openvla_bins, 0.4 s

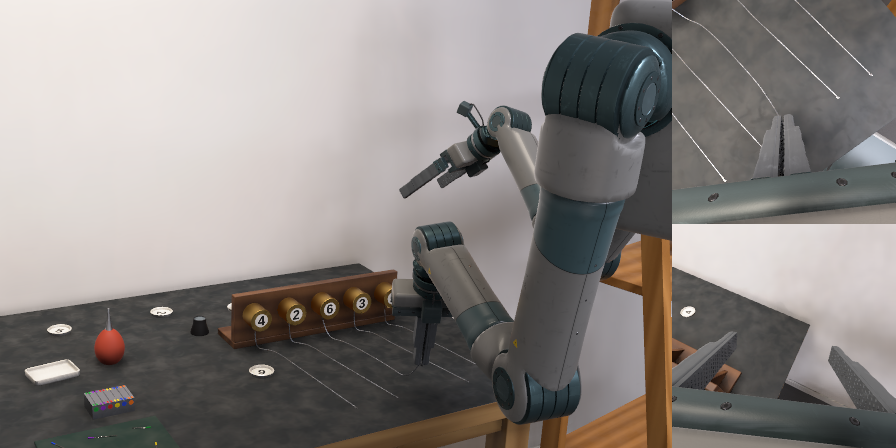R 197 -84 2072, -60 45 66, 66 -19 72, 128. L 155 240 1700, -5 79 61, 100 3 4, 3. Camera 1572, 4 -96 -28

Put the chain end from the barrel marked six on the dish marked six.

128 128 128 128 128 128 255 111 56 146 132 144 134 0
